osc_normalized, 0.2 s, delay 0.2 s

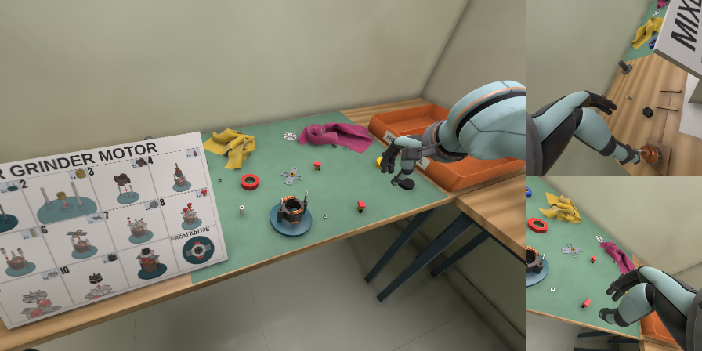R 478 -310 202, 0 0 -100, 99 -13 0, 22, tips 12 22 104, 20 57 105, 5 57 105. L 533 550 183, 0 -1 -100, -95 30 0, 72, tips 13 3 105, 21 -81 105, 6 -82 105. Base. Camera 174 -8 507, 72 -8 -69, -10 -99 2

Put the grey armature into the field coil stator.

[0.000, 0.000, 0.000, 0.000, 0.000, 0.000, 0.45, 0.000, 0.000, 0.000, 0.000, 0.000, 0.000, 0.000, 0.000, 0.000, -0.016, 0.028, -0.058, -0.007, -0.001, -0.012, -0.80, 0.000, 0.000, 0.000, 0.000, 0.000, 0.000, 0.000, 0.000, 0.000, 0.000, 0.000, 0.000]
